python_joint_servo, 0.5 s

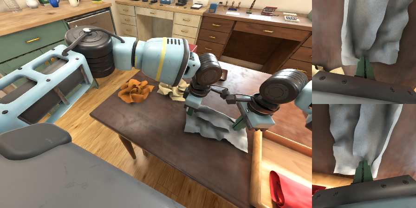R joints 129 33 -102 95 93 -80 -50, 553 -159 21, 0 1 -100, 94 35 1, 2. L joints 129 13 -102 83 95 -80 -26, 549 23 21, 0 0 -100, -99 10 0, 2. Torso joints 288. Base. Head 25 50. Camera 219 32 424, 58 27 -77, 42 -91 0
right.servo_j([2.246, 0.581, -1.772, 1.650, 1.619, -1.397, -0.869])
right.gripper.move(0.002)
left.servo_j([2.246, 0.221, -1.777, 1.448, 1.666, -1.391, -0.462])
left.gripper.move(0.002)
torso.move(0.288)
base.move(0.000, 0.000, 0.000)
head.move(0.436, 0.873)

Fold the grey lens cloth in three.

right.servo_j([2.231, 0.569, -1.772, 1.614, 1.613, -1.391, -0.892])
right.gripper.move(0.013)
left.servo_j([2.234, 0.220, -1.780, 1.446, 1.656, -1.383, -0.462])
left.gripper.move(0.013)
